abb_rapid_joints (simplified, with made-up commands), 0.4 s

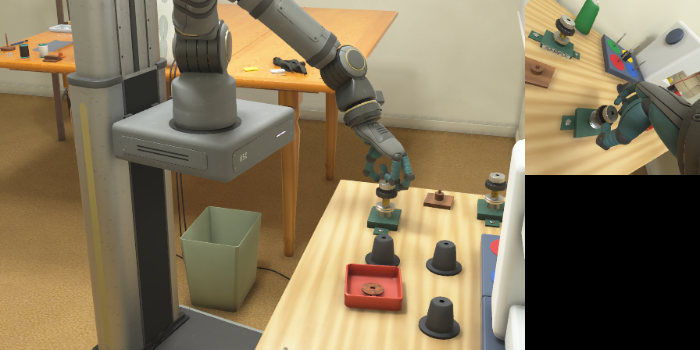R joints 68 40 66 124 77 -38 -86, 486 -86 66, 0 1 -100, 91 -42 0, 25, tips 13 14 90, 13 65 91, 5 36 62. Torso joints 488. Base. Camera 842 -1147 544, -45 80 -38, 87 49 0
MoveAbsJ [68.5,40.1,65.8,124.5,77.1,-37.9,-86.4], v10, fine, tool0;
g_MoveTo 24.6;
Set_thumb [12.9,13.6,90.2];
Set_index [13.4,65.4,91.0];
Set_middle [5.5,36.3,61.9];
Set_torso [487.8];
Set_base [0.0,0.0,0.0];

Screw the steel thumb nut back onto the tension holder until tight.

MoveAbsJ [68.6,40.1,65.8,124.6,77.1,-37.8,-86.3], v10, fine, tool0;
g_MoveTo 18.2;
Set_thumb [13.9,17.6,90.2];
Set_index [14.4,60.4,91.0];
Set_middle [5.5,36.4,61.5];
